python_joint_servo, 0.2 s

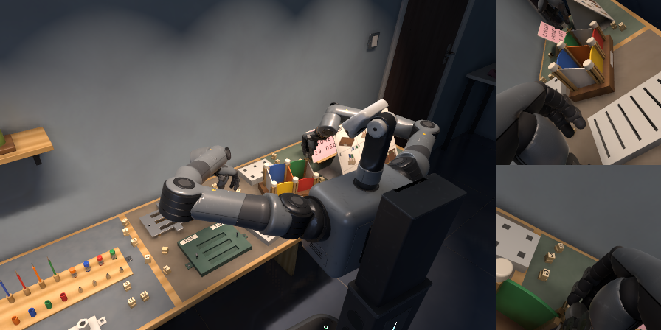R joints 58 81 -51 109 -117 69 -125, 571 -234 166, 0 0 -100, 99 -16 0, 15, tips 16 30 124, 25 60 125, 6 63 124, -13 42 57. L joints 94 93 -97 123 123 -41 -36, 502 199 164, 1 -2 -100, -35 94 -2, 45, tips 17 -16 123, 26 -77 125, 6 -77 125, -13 -40 67. Torso joints 575. Base. Camera -445 654 1012, 71 -41 -57, -48 -88 2
right.servo_j([1.007, 1.409, -0.893, 1.901, -2.037, 1.207, -2.177])
right.gripper.move(0.015)
right.move_thumb(0.016, 0.030, 0.124)
right.move_index(0.025, 0.060, 0.125)
right.move_middle(0.006, 0.063, 0.124)
right.move_ring(-0.013, 0.042, 0.057)
left.servo_j([1.642, 1.626, -1.688, 2.155, 2.148, -0.716, -0.629])
left.gripper.move(0.045)
left.move_thumb(0.017, -0.016, 0.123)
left.move_index(0.026, -0.077, 0.125)
left.move_middle(0.006, -0.077, 0.125)
left.move_ring(-0.013, -0.040, 0.067)
torso.move(0.575)
base.move(0.000, 0.000, 0.000)

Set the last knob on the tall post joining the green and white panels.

right.servo_j([1.004, 1.403, -0.897, 1.904, -2.046, 1.206, -2.168])
right.gripper.move(0.000)
right.move_thumb(0.021, 0.057, 0.114)
right.move_index(0.024, 0.045, 0.119)
right.move_middle(0.006, 0.051, 0.119)
left.move_thumb(0.017, -0.017, 0.124)
